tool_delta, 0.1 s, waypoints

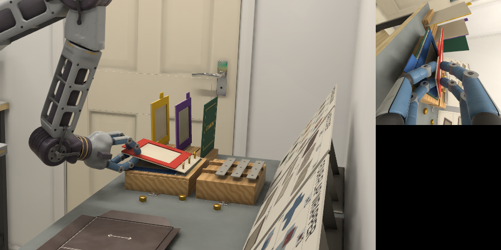R -137 393 1472, 69 22 68, 25 -97 6, 3, tips 19 -9 146, 18 10 147, -18 9 146, -18 -10 146. Camera 1304, 1 21 98, 100 -4 0

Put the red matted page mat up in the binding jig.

R499496500522504488499t500500499i500499499m500501500r500502499
